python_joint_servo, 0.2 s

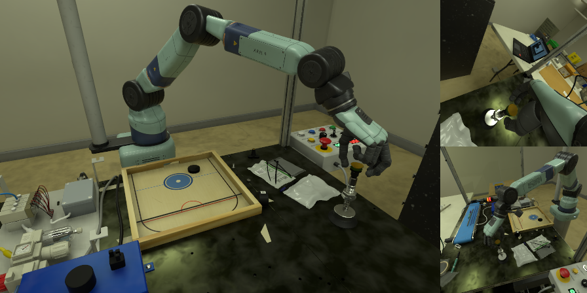R joints 57 51 -15 51 19 43 -12, 389 -684 159, 0 0 -100, 50 -87 0, 36, tips 15 21 124, 24 72 125, 6 72 125, -10 40 66, -22 39 60. Camera -92 -1030 470, 34 82 -46, 92 -39 -1
arm.servo_j([0.992, 0.882, -0.255, 0.884, 0.323, 0.757, -0.207])
arm.gripper.move(0.036)
arm.move_thumb(0.015, 0.021, 0.124)
arm.move_index(0.024, 0.072, 0.125)
arm.move_middle(0.006, 0.072, 0.125)
arm.move_ring(-0.010, 0.040, 0.066)
arm.move_little(-0.022, 0.039, 0.060)

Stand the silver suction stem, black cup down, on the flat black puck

arm.servo_j([0.992, 0.885, -0.253, 0.895, 0.324, 0.743, -0.211])
arm.gripper.move(0.030)
arm.move_thumb(0.015, 0.023, 0.124)
arm.move_index(0.024, 0.069, 0.125)
arm.move_middle(0.006, 0.069, 0.125)
arm.move_little(-0.021, 0.039, 0.060)
